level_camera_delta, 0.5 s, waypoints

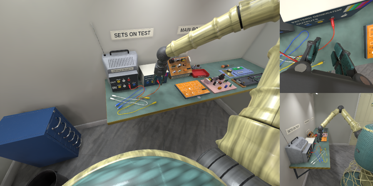R 141 490 630, -1 99 16, 97 5 -25, 44. Camera 614, 0 70 71, 100 0 0

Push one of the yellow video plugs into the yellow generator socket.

R457502459500568511500
